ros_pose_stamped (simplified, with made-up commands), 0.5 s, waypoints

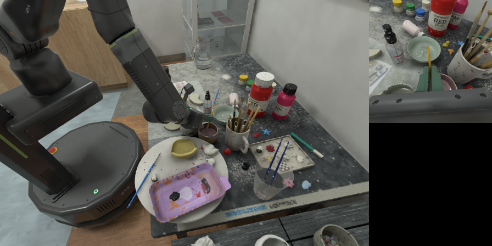R 326 -525 83, 74 -34 -58, -27 -94 21, 4. Camera -100 -757 548, 55 45 -71, 58 -81 -7
pose: {position: {x: 0.3256, y: -0.5247, z: 0.0830}, orientation: {x: 0.885, y: -0.075, z: 0.431, w: 0.157}}
gripper: {position: 0.0040}

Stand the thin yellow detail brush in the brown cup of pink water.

pose: {position: {x: 0.3252, y: -0.5247, z: 0.0782}, orientation: {x: 0.885, y: -0.075, z: 0.431, w: 0.157}}
gripper: {position: 0.0260}
